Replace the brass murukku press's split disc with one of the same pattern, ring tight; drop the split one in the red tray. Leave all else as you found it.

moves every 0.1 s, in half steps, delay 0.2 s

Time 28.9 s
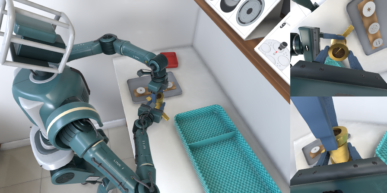C548 R507707423539525588591500459053e490678300 L507694419500600500550499587060e449648466

hold
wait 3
L498500499500472500500
L498500499500442500500
L498498499498414499500
L498500499498394499500e503508499
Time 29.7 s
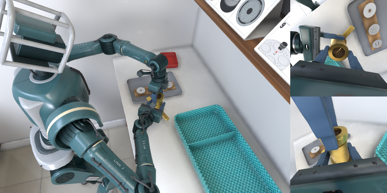C548 R507707423539525588591500459053e490678300 L507694419500600500542500591060e449648466

L500500500498386499500
L500500500500384500500
L497500501500382500500
L497500501500384500500
L497500501500382500500
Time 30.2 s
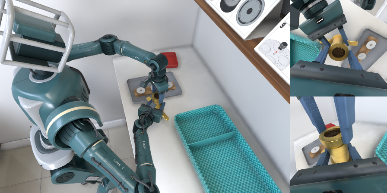C548 R507707423539526588591500459053e490678301 L507694419500600500448500585060e449649466

L500500500500382500500
L500498500500384500500
L497498501500386500500
L497500501500384500500
L497500501500382500500e501508498
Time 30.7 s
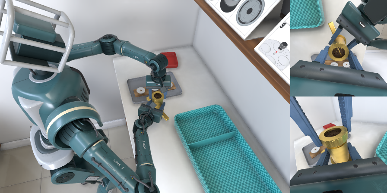C548 R507707423539526588591501459053e490678301 L508694419501600500400501491060e449649466

L498500499500384500500
L498500499498384499500
L498500499497384501500
L498500499497384501500
L498498499500382500500
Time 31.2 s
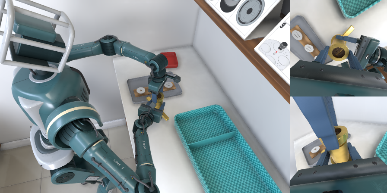C548 R507707423539526588591500459053e490678301 L507694419501600500475501403060e449650466

L498498499500384500500
L498500499498384499500
L498500499498384499500
L498500499498382499500
L498500499498384499500e500508500
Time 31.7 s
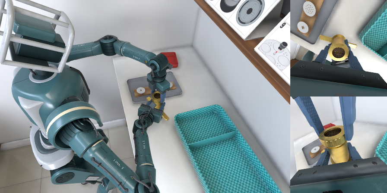C548 R507707423539525588591500459053e490678300 L507694419501600500568500427060e450650466

L498500499498386499500
L498500499500388500500
L498498499500410500500
L498500499500438500510
L498500499500468500509
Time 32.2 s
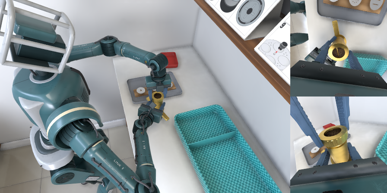C548 R507707423539525588591500459053e490678300 L507694419500600500596500528060e450651466

hold
hold
hold
L500500500500500500500
L500500500500504500500
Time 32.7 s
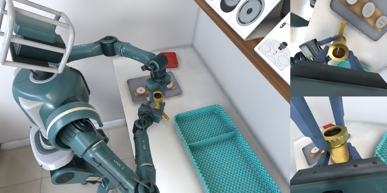C548 R507707423540525588591500459053e490678300 L507694419500600500584500554067e450651466

L500500500500526500500
L499498502500556500500
L499498502500584500500
L498498499500606500500
L498500499500614500500
